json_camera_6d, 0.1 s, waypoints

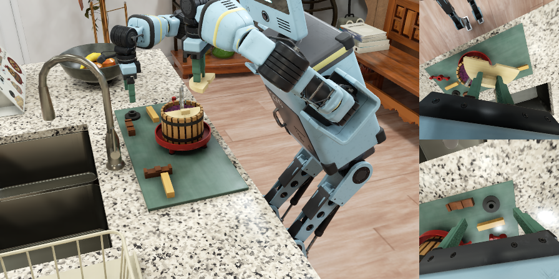R -287 -169 1631, 0 86 51, -31 -49 82, 102. L -31 -187 1319, 1 85 53, -30 51 -81, 29. Base. Camera 814, 0 -86 -52
{"right": {"position": [-0.287, -0.169, 1.631], "rotation": [-0.952, 0.160, -0.262, -0.307, -0.486, 0.818], "gripper": 0.102}, "left": {"position": [-0.031, -0.187, 1.319], "rotation": [0.953, 0.149, -0.265, -0.303, 0.508, -0.806], "gripper": 0.029}, "base": [0.000, 0.000, 0.000]}

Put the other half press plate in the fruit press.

{"right": {"position": [-0.287, -0.169, 1.630], "rotation": [-0.949, 0.165, -0.267, -0.314, -0.490, 0.813], "gripper": 0.102}, "left": {"position": [-0.065, -0.226, 1.363], "rotation": [0.812, 0.305, -0.498, -0.583, 0.432, -0.688], "gripper": 0.018}, "base": [0.000, 0.000, 0.000]}
